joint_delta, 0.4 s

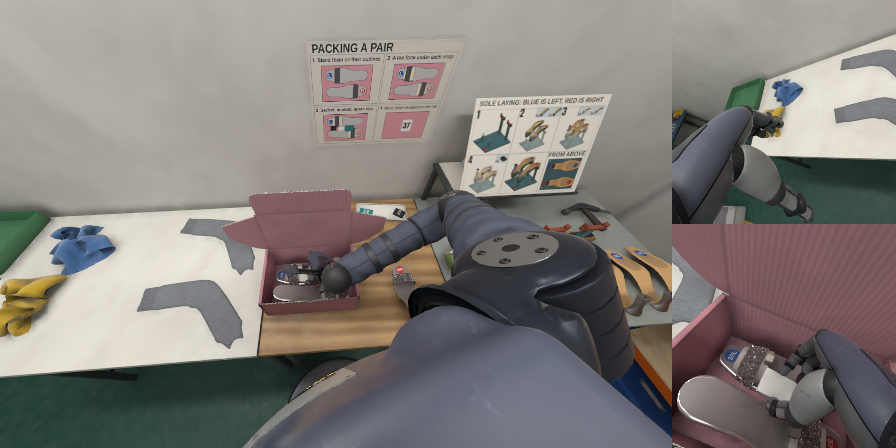R joints 41 47 -95 119 -2 -73 131, 413 -138 98, 15 34 -93, 87 -50 -5, 19, tips 15 21 124, 15 66 125, 7 44 68, -10 41 61, -21 40 55. L joints -10 75 45 122 80 -93 21, 404 440 482, 0 0 -100, -100 0 0, 96, tips 15 12 123, 21 -106 124, 4 -106 125, -13 -107 122, -28 -104 102. Torso joints 861. Base. Head -34 53. Camera 112 -41 765, 50 -34 -80, -56 -83 0

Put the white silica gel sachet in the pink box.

R486490492468477524517486t500506499i501495499m500500500r500500500l500500500 L500501499499501501500500 B500500500 E501500
